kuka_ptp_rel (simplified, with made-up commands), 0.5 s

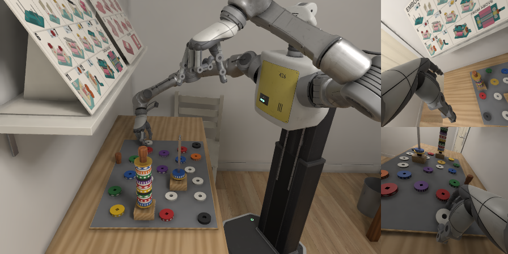R joints 36 67 -49 87 112 -57 -36, 574 -380 881, -30 18 -94, 62 78 -4, 31, tips 14 18 123, 16 83 124, 7 47 80, -11 44 71. L joints 90 72 -46 120 85 -98 67, 588 230 1390, 0 0 -100, -100 0 0, 74, tips 9 10 133, 16 -112 134, 7 -47 80, -11 -43 71. Torso joints 811. Base. Camera 882 816 1569, -38 -82 -44, -92 40 5

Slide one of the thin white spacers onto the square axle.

R: PTP_REL {A1 0.56, A2 -0.27, A3 -1.46, A4 -0.89, A5 0.70, A6 0.78, A7 -0.96}
R: GRIP(25.6)
R: SET_thumb({thumb_x 1.4, thumb_y 4.9, thumb_z -0.8})
R: SET_index({index_x -0.1, index_y -1.0, index_z 0.0})
L: PTP_REL {A1 -0.03, A2 -0.04, A3 -0.04, A4 0.03, A5 -0.06, A6 0.02, A7 0.04}
L: GRIP(73.6)
